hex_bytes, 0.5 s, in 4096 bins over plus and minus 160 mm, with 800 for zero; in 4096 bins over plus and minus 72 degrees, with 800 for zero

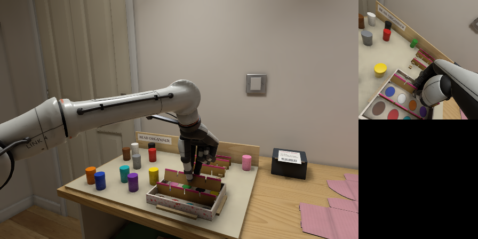R 32 337 656, -5 99 -10, 44 12 89, 0, tips 22 57 175, 33 74 177, 10 75 177, -14 61 79, -31 60 72. Base. Camera 410, -1 22 98, 100 2 0

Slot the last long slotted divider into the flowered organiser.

7FB78082C6947FC7E4FFF7F97F47FD8008008007F47F07F3800800800800800800800800800
